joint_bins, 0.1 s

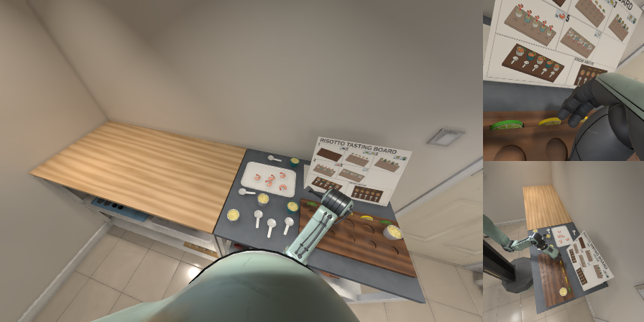R joints 30 12 118 -7 -92 8, 538 -274 92, 0 -1 -100, 75 -66 1, 69, tips 20 12 149, 31 100 150, 8 101 150, -13 48 79. Torso joints 687. Base. Camera 107 21 787, 66 18 -73, 26 -96 0

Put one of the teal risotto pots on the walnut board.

117 123 133 123 127 135 154 128 128 128 128 128 128 128 128 128 128 128 128 128 128 128 128
